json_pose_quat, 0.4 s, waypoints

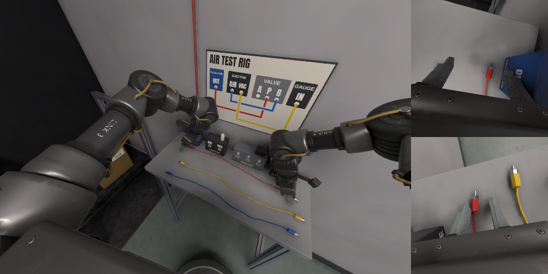R 487 -252 17, -10 -42 -90, -97 22 0, 34. L 620 275 58, 10 45 -89, 98 -22 0, 90. Base. Camera 131 23 592, 72 21 -67, 28 -96 0
{"right": {"position": [0.487, -0.252, 0.017], "rotation": [0.175, 0.607, -0.762, 0.139], "gripper": 0.034}, "left": {"position": [0.620, 0.275, 0.058], "rotation": [0.149, -0.759, -0.607, -0.185], "gripper": 0.090}, "base": [0.000, 0.000, 0.000]}

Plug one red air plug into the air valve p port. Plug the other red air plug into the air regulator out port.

{"right": {"position": [0.491, -0.257, 0.014], "rotation": [0.182, 0.538, -0.814, 0.121]}, "left": {"position": [0.623, 0.263, 0.013], "rotation": [0.150, -0.754, -0.612, -0.184], "gripper": 0.074}, "base": [0.000, 0.000, 0.001]}
